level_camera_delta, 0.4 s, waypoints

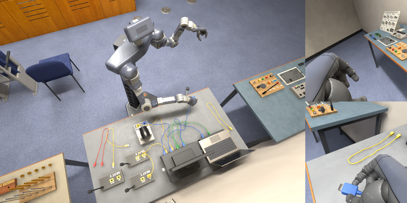R 402 1361 674, 28 79 55, 90 -1 -44, 8, tips 16 30 124, 16 61 125, 7 45 63, -10 42 56, -22 41 51. L 448 1001 1096, 42 88 -20, -87 34 -35, 19, tips 15 -23 124, 15 -71 126, 6 -44 74, -10 -40 66, -22 -39 60. Base. Camera 1477, 0 90 43, 100 0 0

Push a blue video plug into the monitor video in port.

R498420500500500500492t501517495i503484494m500500500r500501499l500500500 L501500500500500500501t500500500i500500500m500500500r500500499l500500499
